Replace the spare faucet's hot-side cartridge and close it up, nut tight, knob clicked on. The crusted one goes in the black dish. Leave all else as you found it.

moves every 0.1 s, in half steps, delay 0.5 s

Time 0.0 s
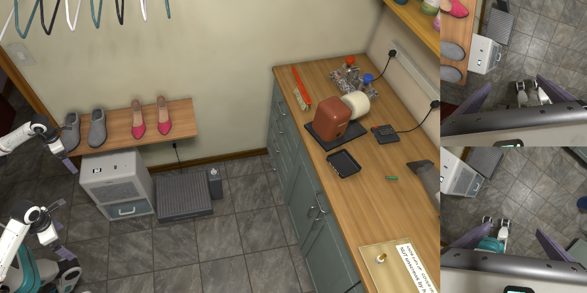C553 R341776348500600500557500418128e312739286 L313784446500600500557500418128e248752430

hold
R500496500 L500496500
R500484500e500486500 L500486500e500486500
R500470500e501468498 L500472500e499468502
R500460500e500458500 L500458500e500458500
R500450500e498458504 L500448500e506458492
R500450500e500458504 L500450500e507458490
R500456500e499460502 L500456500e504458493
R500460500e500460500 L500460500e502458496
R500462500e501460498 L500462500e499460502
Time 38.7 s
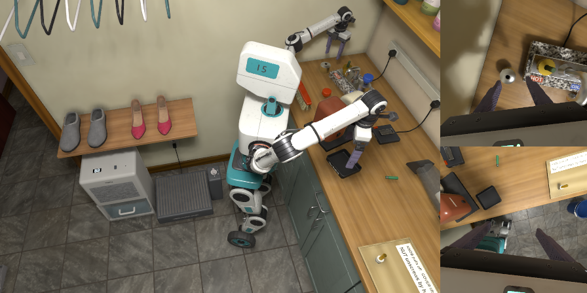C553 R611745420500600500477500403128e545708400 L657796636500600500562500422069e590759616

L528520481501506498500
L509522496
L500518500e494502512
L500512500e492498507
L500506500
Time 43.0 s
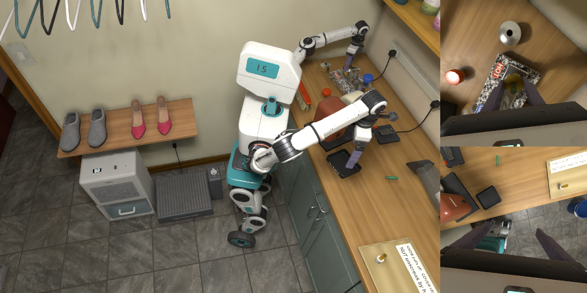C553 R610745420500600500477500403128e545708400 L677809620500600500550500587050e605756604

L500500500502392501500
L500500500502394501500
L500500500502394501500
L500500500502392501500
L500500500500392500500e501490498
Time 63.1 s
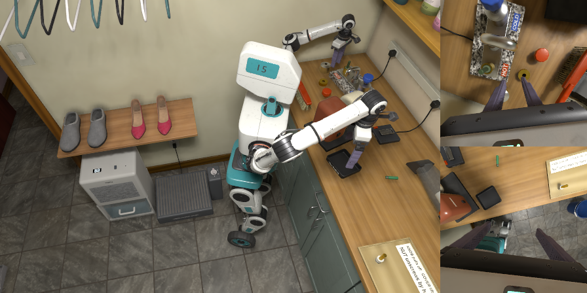C553 R610745420500600500477500403128e545708400 L656795614500600499426499433043e586759618

L520518508
L505518503
L501512503
hold
L500502500
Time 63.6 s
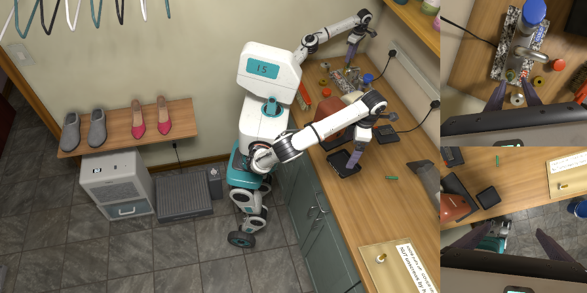C553 R611745420500600500477500403128e545708400 L675793619499600499431499428043e606749600

hold
hold
L500508500
L500518500
L500530500
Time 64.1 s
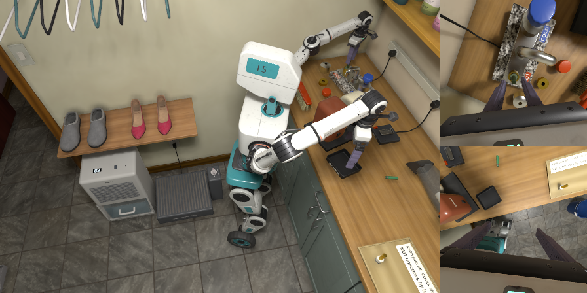C553 R611745420500600500477500403128e545708400 L677796620500600500431499427043e609750598

L500538500
L500534500
L500522500
L498510499
hold
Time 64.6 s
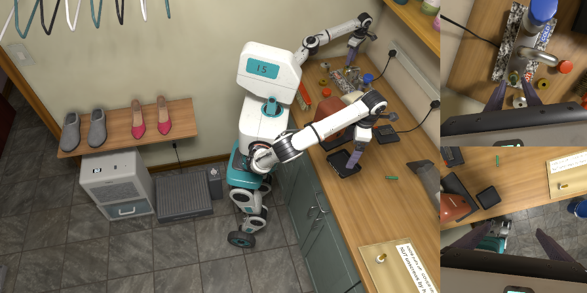C553 R611745420500600500477500403128e545708400 L677799620500600500431500427043e608751599

L500500500
L503500499501500498460
L501500498501500498460
L500500500500498500460
hold
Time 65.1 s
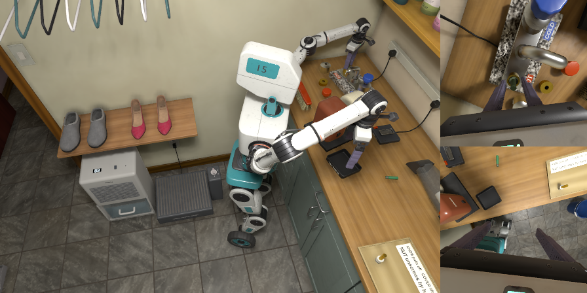C553 R611745420500600500477500403128e545708400 L677806620500600500431500427043e606755603

L500500500500500500468
hold
L500498500500504500500
L500494500500516500500
L500490500500534500500
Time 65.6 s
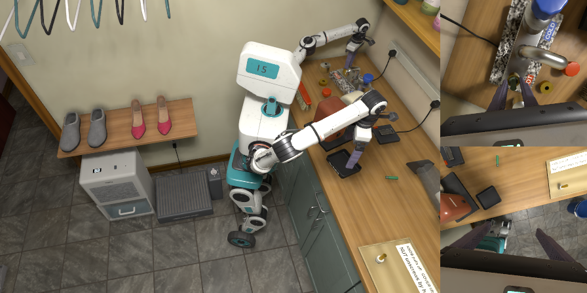C553 R610745420500600500477500403128e545708400 L677806620500600500432500427022e605755603

L500488500500566500500
L500488500501594498500
L500488500501606498500
L500488500501608498500
L500490500501608498500e498492499
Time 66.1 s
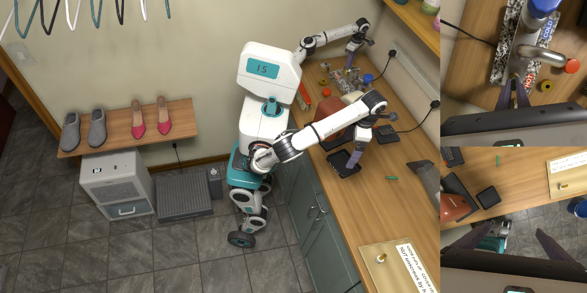C553 R611745420500600500477500403128e545708400 L677806620500600500426500433013e605755603

L500490500501610498500
L500492500501610498500
L500492500500608500500
L500492500500608500500
L501492498501608498500
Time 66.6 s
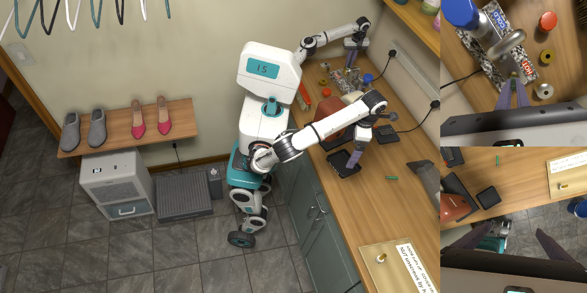C553 R611745420500600500477500403128e545708400 L677804620500600500402500517013e606755603

L501492498501608498500
L500492500500610500500
L501492498500610500500
L501492498500608500500
L500492500498608499500
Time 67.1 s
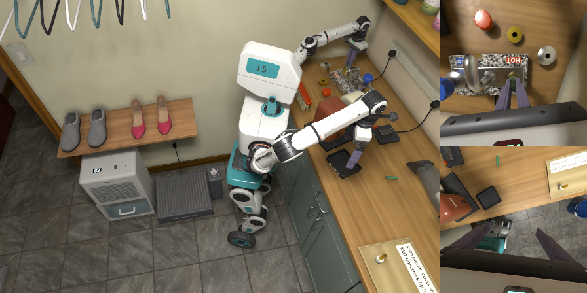C553 R611745420500600500477500403128e545708400 L677803620500600500465500594013e607754602

L501492498498608499500e497492496
L501492498501608498500
L501492498501610498500
L501492498500610500500
L498492499500600500500
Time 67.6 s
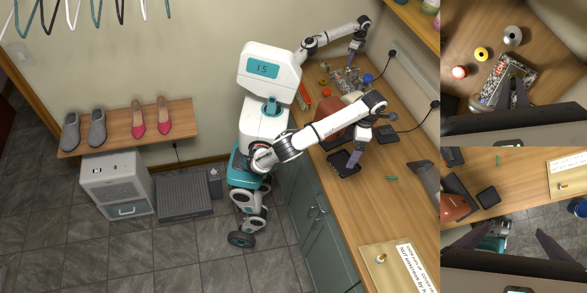C553 R611745420500600500477500403128e545708400 L677802620499600500563500578013e607754602

L498490499500562500500
L498486499
L500492500499502502500
hold
hold
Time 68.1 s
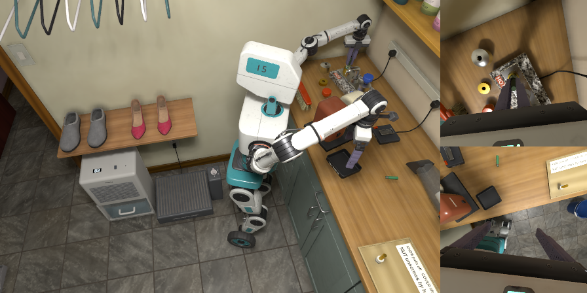C553 R611745420500600500477500403128e545708400 L677800620500600500599500486013e607754601

hold
L498488499
L496476498
L480470487
L457470474
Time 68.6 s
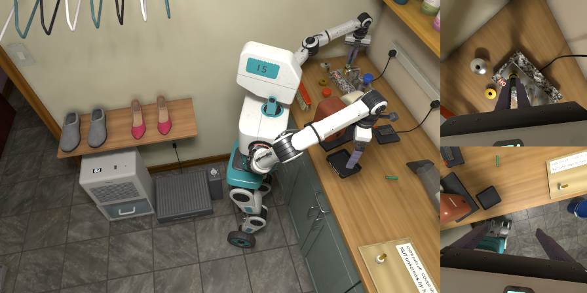C553 R611745420500600500477500403128e545708400 L677798619500600500595500469013e608753600

L438472459500498500500
R500500500500502500460 L426472442
R505508489500516500460e505508487 L430464430e446496535
R510518476500530500460e509518469 L440458424499498502500e457470514
R516534456500536500460e516532452 L454450418e472456497
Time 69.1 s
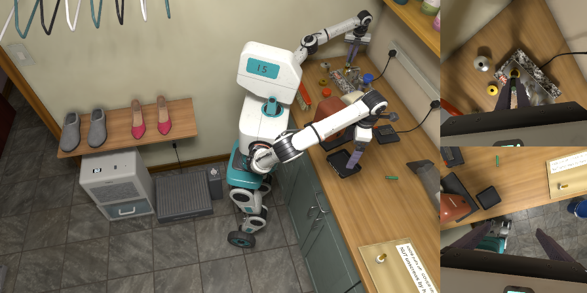C553 R611746420500600500477500403128e545708400 L674793617500600500595500469013e606751601

R522546439500536500460e519542440 L469444417496498503500e489448481
R528556427500536500460e518544444 L487440415496496503500e504442466
R532560420500536500460 L499440414e516440456
R533562418500536500474e511538461 L505446411500498500500e521446450
R531562417500536500500e514542460 L507452407500498500500e523452447
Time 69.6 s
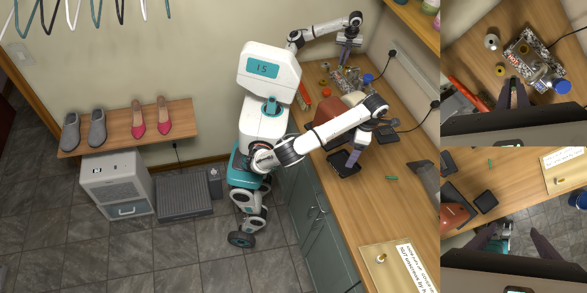C553 R612748416500600500462500407088e546710397 L657784600501600501595499470013e591750613

R532562415500536500500 L509462403e524458445
R534562416498536499500 L511470400498498499500
R533562418498536499500e517538475 L509478399
R533562418499536497500e523544473 L507484398500498500500
R531562417498536499500e523540481 L508490396500498500500
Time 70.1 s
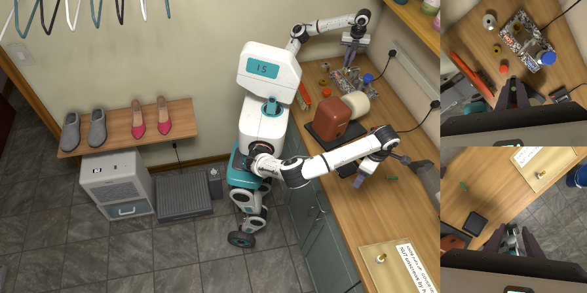C553 R620764395500600500433500426048e550721383 L655768576500600501596500473013e592735603

R531562417498536499500e531544484 L509496395498498499500
R533562418498536499500 L510500397
R533562418500536500500 L510500397498498499500
R533560422498536499500 L506500395
R531558431498532499500 L504504396500498500500e517490423
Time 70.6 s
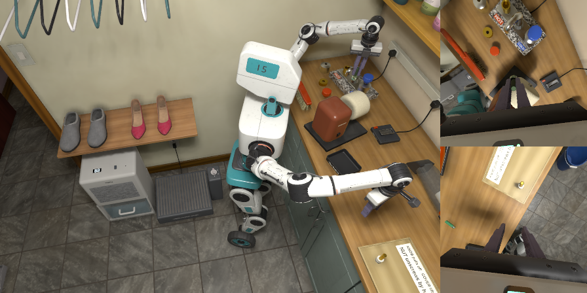C553 R629782372500600500411500454047e556732375 L657761548500600501597501475013e599725587

R525548447499520497500e543544508 L498510398e512492423
R519538467 L493514400498498499500e510498429
R511524483498500499500 L485520402e508502437
R505512496 L478524403498498499500
L469532408
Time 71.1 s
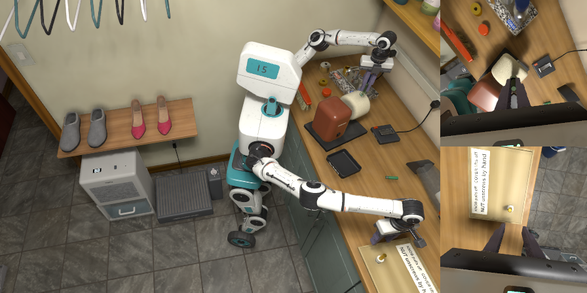C553 R638799349499600500401499488047e567743374 L659761518500600500597500476013e606722567

R500504500 L462540411500498500500
L456546419
L452552426500498500500
L453560433497498501500e495500475
L455568439497498501500
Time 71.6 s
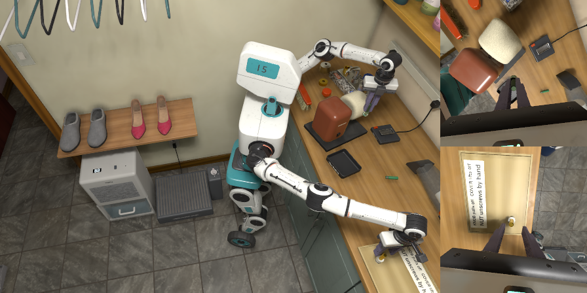C553 R641807343500600500400500493047e575751376 L655767491500600500598500478013e609721547

L461578449
L468586457500498500500
L478590468
L486588479
L492572489e510514494
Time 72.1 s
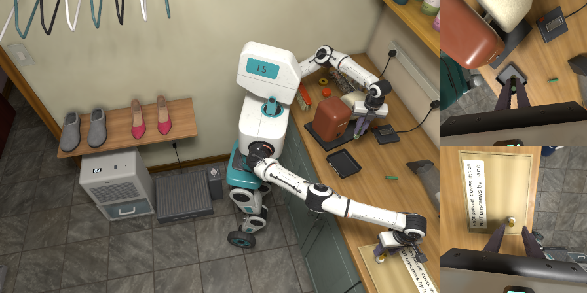C553 R641807343500600500400500493047e575751376 L643782469500600500598500480013e608722536

L497552496
L500532500
L500518500
hold
hold
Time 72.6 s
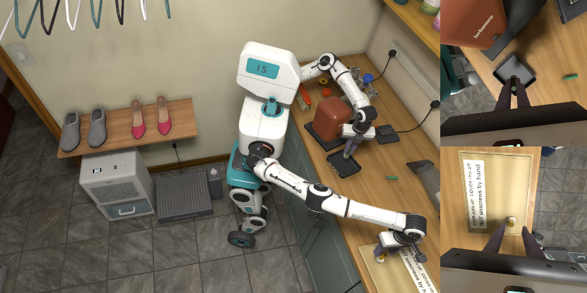C553 R641807343500600500400500493047e575751376 L636806460500600501598500481013e612727530

hold
hold
R508508493 L500506500
R515516488 L500516500
R513532491 L502528501
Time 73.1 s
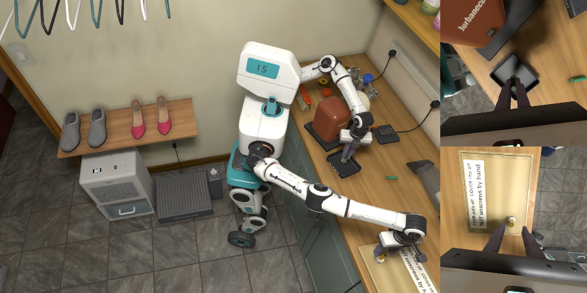C553 R641807343500600500400500493047e575751376 L636812460500600500598500481013e613729529

R505544498 L502532501
R498542499 L500526500498498499500
R498530499 L498518499
R500516500 L499508502500500500500
hold
L500504500
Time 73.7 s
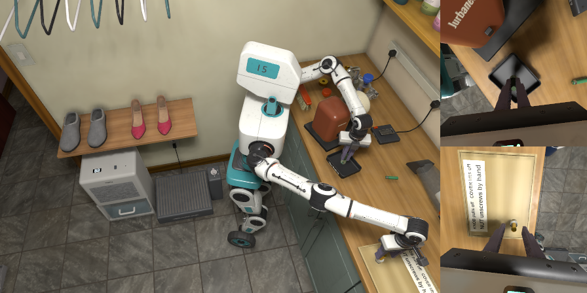C553 R644813341500600500400500493047e579755378 L636817460500600500598500481013e614730529

hold
L500500500
hold
hold
hold
R502500501500500500460 L500500500500500500530
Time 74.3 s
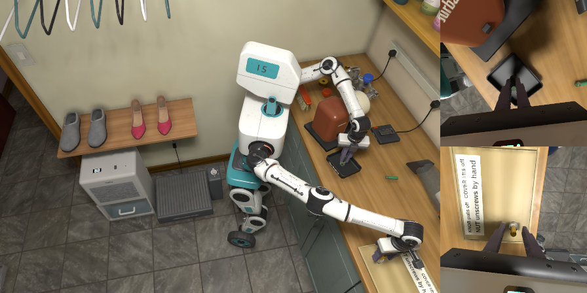C553 R643818341500600500400500493047e577757375 L636820460500600500598500482013e615732529

R502500501500500500460
R500500500500500500460
hold
hold
R500500500500500500472
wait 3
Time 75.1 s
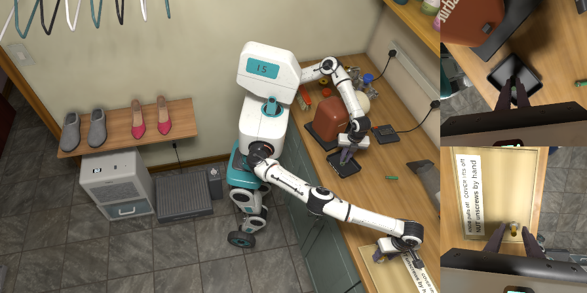C553 R644818341500600500400500493039e577757375 L636820460500600500598500482019e615732529

R500490500 L500492500500492500500
R501478503500498500500 L500480500500482500500
R499470524 L500456500500478500500
R498468553500498500500 L501438503500478500500
R496476579500496500500 L500446527500478500500
R496488599 L500470556500478500500
R498494609502498501500 L501488559500484500500
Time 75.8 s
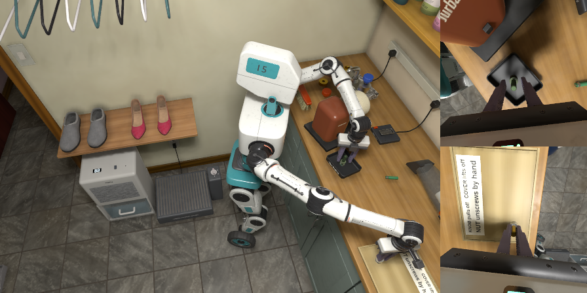C553 R644818341500600500400500493013e577757375 L636819460500600500599500484043e614731529

R499498612502496501500e487476503 L500496543e495486536
R498500609502496501500e495476509 L500500522e495492518
R496500608502496501500e501480512 Le498498504
R496498608e508484515
R498498609502496501500e514482521
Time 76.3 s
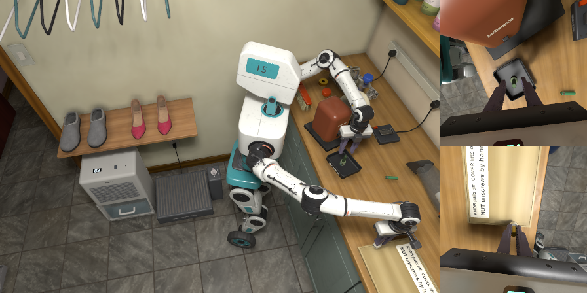C553 R643811357500600499400500491013e569749372 L636807466501600500600499506043e611725536

R498500609e519482525 L500500500
R498500609503498499500e521484529
R499502607503496499500e526484533
R497504606500496500500
R497514602
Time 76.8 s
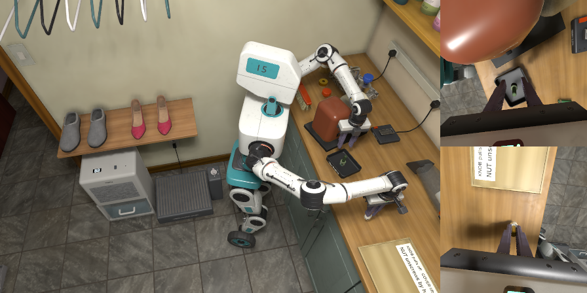C553 R642811388500600499401500488013e568743375 L636806472501600500600499508043e610723541

R499526594
R500532570503498499500
R500536540
R499530515
R498520504
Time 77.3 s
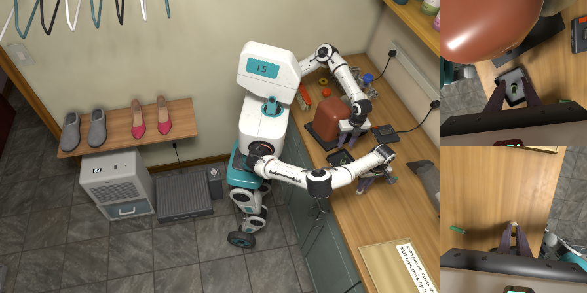C553 R642811418500600500401500484013e575738384 L636806472500600500600500508043e610723541

R500510500
hold
hold
hold
hold
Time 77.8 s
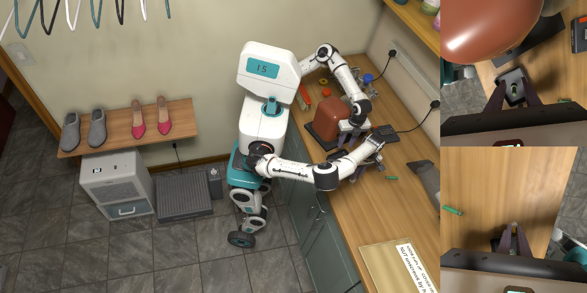C553 R641820435500600500401500483013e582740390 L636806472500600500600500508043e610723541

R500500500
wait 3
R501500498500500500534
hold
hold
R500500500
hold
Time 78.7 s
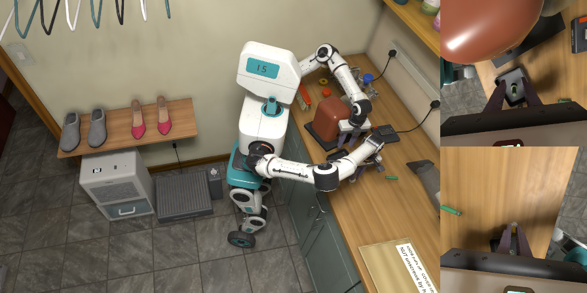C553 R641820435500600500401500484013e582740390 L636806472500600500600500508043e610723541

hold
R502500496
R504500479
R504502466
R501502476 Le520520510
R500500491 Le534536517
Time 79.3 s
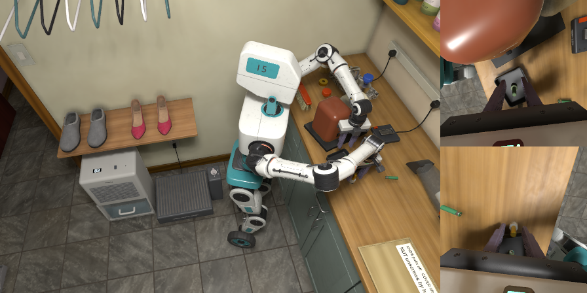C553 R641820434500600500401500484047e582740390 L636806472500600500600500508043e610723541

Le537540516
Le535542516
L500500500499500502505e532546512
R500496478 L502500492500510500500e523536503
R501488445 L505500482499526497500
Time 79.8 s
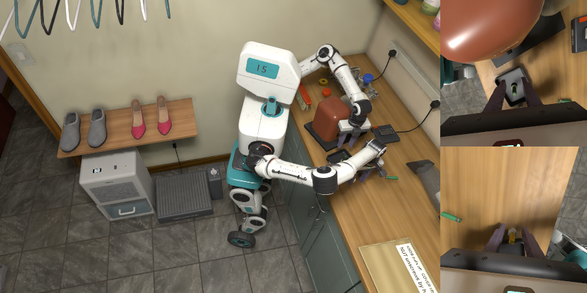C553 R642821429500600500401500484047e580741388 L636806472500600500600500508043e612724542

R499482419 L505500460497534496500
R495480410 L506500436497536496500
R493476409 L509500417497536496500
R488474409e464498470 L513500405497536496500
R486470410 L513498404496536495500
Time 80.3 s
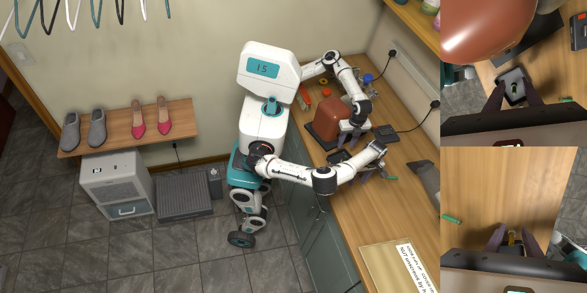C553 R642820426500600500401500483047e580741387 L637806471501600499600499502048e621736545

R483468410 L512498407496538495500
R481470418 L510504424498538495500
R483472428 L507508447500536496500
R487478442 L504510471500536496500
R491484460 L503510490499536497500
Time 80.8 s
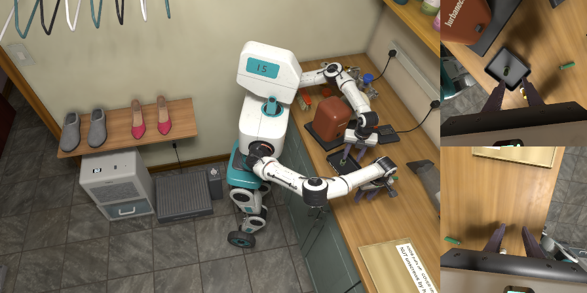C553 R640813401500600501401500484047e570742376 L639806450503600497595496468048e620741528

R495492479 L501508498499526497500
R499496493 L502506501
L500504500500502500500
R500500500
hold
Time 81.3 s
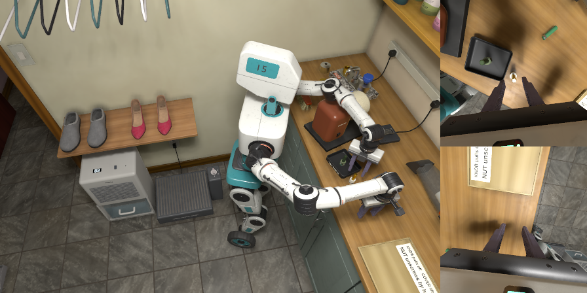C553 R636806381500600501401500484047e562744370 L641808435504600495577494437048e615747510

hold
L500510500
L500522500
L503538499
L504548497
L502540496
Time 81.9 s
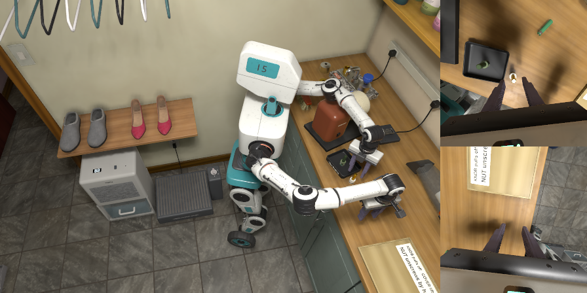C553 R635805379500600500401500484047e561744370 L641809435504600495572493430048e616748510

L501528498
L500514500
hold
hold
L500500500500500500460
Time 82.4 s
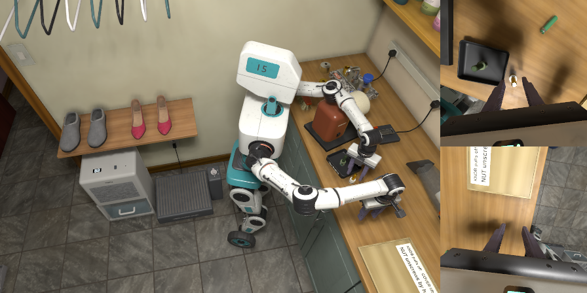C553 R635805379500600500401500484047e561744370 L641817435504600495572493431048e617752510

L500500500500500500460
L500500500500500500460
hold
L500500500500500500461
hold
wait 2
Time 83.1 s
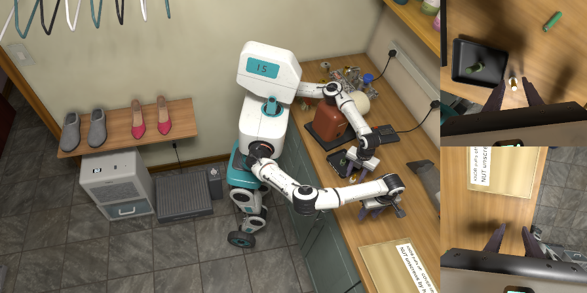C553 R635805379500600500401500484047e561744370 L642820434504600495572493431048e618753510

L500494500500492500500
L501482498499476502500
L504462506499466502500
L507442517499464502500
L514428534499464502500
L520420553498464504500e500452543
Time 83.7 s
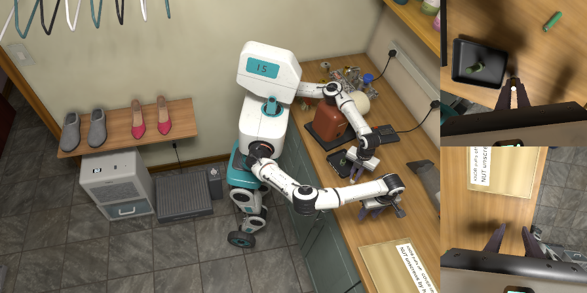C553 R635805379500600500401500484047e561744370 L642820434504600495572493431013e618753510

L522422567500464504500
L524426575501464503500
L526430576501464503500
L527432579503464504500
L526436581503464504500
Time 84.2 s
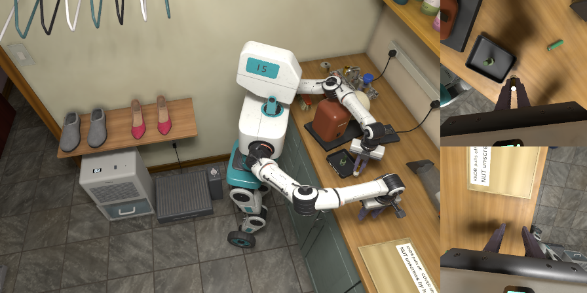C553 R635805379500600500401500484047e561744370 L644806440504600495590494458013e617747513

L525438583501464503500
L524438584501464503500
L524438584503464504500
L523442586503464504500
L523448591504464502500
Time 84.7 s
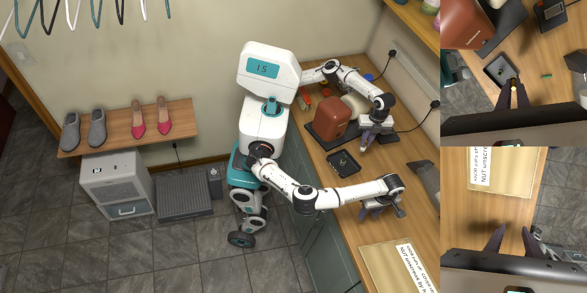C553 R635805379500600500401500484047e561744370 L651786461503600496600497492013e618736528

L519454595502464501500e486478549
Re500492504 L513462599502464501500e486480558
L506472602504464502500e481480564
L503480605504464502500e476480569
L498486605502464501500e476488573
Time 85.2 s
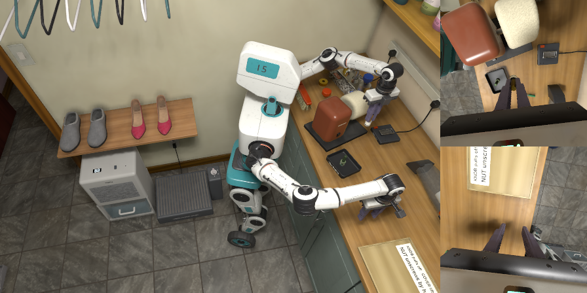C553 R635805379500600500401500484047e561744370 L658769485501600498596500527013e616730542

L495492606502464501500e476498578
L493496606502464501500e476504578
L493500606500464500500e472508576
L491502605500464500500
L488502606502464501500
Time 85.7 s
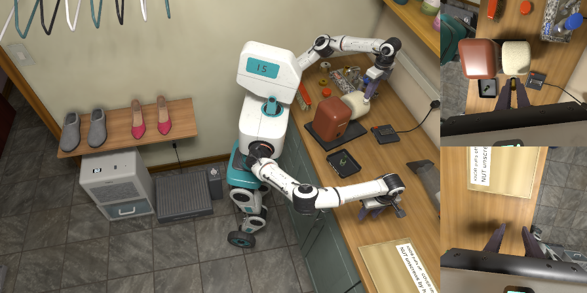C553 R635805379500600500401500484047e561743370 L660761513500600500581500559013e611724559

L490506607502464501500
L492514604500464500500e469520561
L492520604500464500500e466520557
L490526603502464501500e468524553
L492534599502464501500e472530551
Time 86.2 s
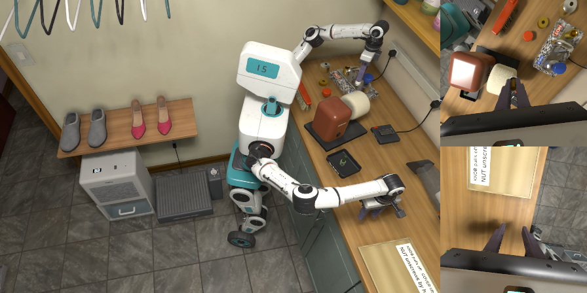C553 R635805379500600500401500484047e561743370 L658761543500600499556500583013e604726581

L494542596502464501500e473536549
L496552592502464501500e478546547
L500558588500464500500e483554545
L508560585500466500500e491552536
L522558585502466501500e502548521
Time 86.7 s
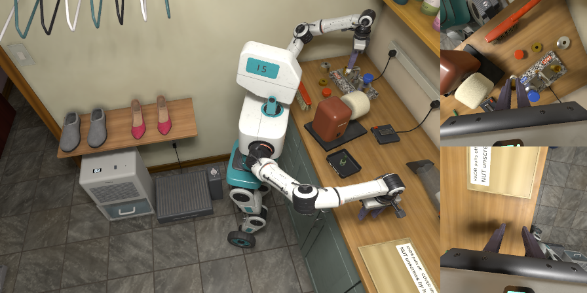C553 R635805379500600500401500484047e561743370 L655766572500600500523500597013e595732598

L537554582502464501500
L553546577503462499500
L566534569503464499500
L571526559501466498500
L567522545502466496500
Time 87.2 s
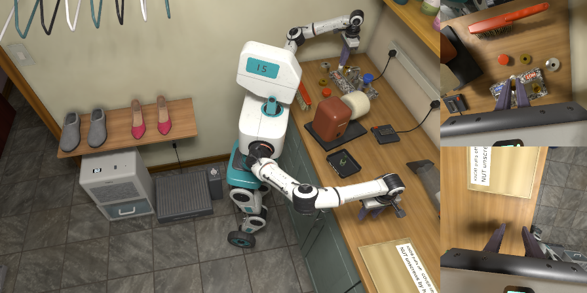C553 R635805379500600500401500484047e561743370 L656781597500600499489501599013e589745611

L550522530504466497500
L531520514503472499500
L516514504501486498500
L506508501
L500504500
